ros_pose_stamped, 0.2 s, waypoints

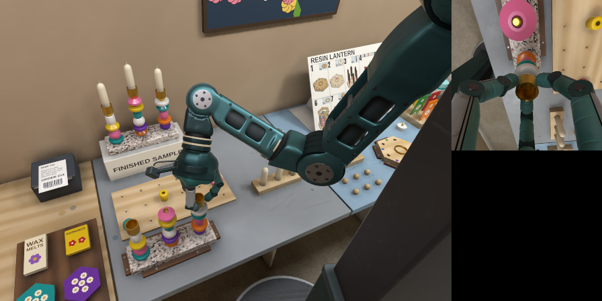R 149 335 172, 1 -1 -100, 96 -28 1, 28, tips 0 -21 153, 20 11 153, -19 11 153. Base. Camera -283 315 730, 73 -7 -68, -7 -100 3
pose: {position: {x: 0.1488, y: 0.3347, z: 0.1724}, orientation: {x: 0.801, y: 0.599, z: 0.001, w: 0.004}}
gripper: {position: 0.0276}
thumb: {thumb_x: 0.0000, thumb_y: -0.0214, thumb_z: 0.1529}
index: {index_x: 0.0196, index_y: 0.0113, index_z: 0.1527}
middle: {middle_x: -0.0194, middle_y: 0.0112, middle_z: 0.1527}
base: {forward: 0.0000, left: 0.0000, turn_left: 0.000}

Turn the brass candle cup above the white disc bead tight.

pose: {position: {x: 0.1487, y: 0.3348, z: 0.1723}, orientation: {x: 0.827, y: 0.563, z: 0.001, w: 0.004}}
gripper: {position: 0.0126}
thumb: {thumb_x: 0.0000, thumb_y: -0.0205, thumb_z: 0.1525}
index: {index_x: 0.0157, index_y: 0.0089, index_z: 0.1517}
middle: {middle_x: -0.0155, middle_y: 0.0083, middle_z: 0.1517}
